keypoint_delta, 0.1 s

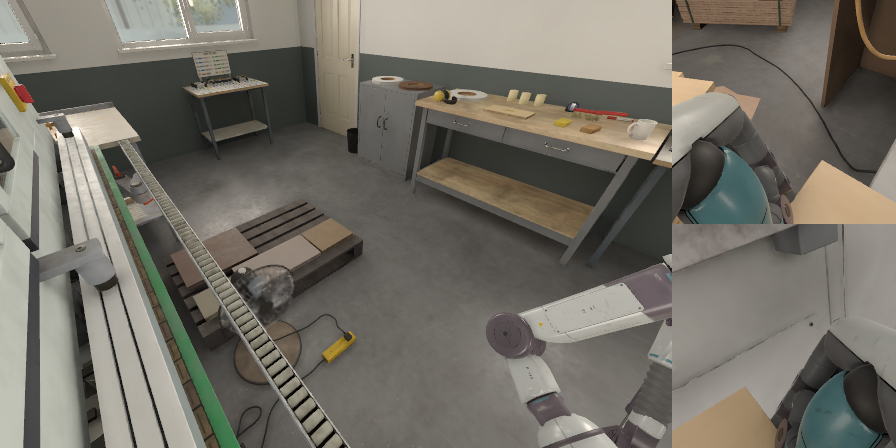R 416 942 -149, -10 75 -66, -99 2 16, 0, tips 30 55 100, 26 61 154, 9 54 93. L 710 937 -512, -46 88 10, -4 -13 99, 0, tips 30 -55 100, 25 -63 155, 9 -55 93. Base. Camera 1518, -1 61 79, 100 2 0

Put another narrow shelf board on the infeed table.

R511498489505497497505498496i508466481 L489501513496497507495498507i508537480 B500500500
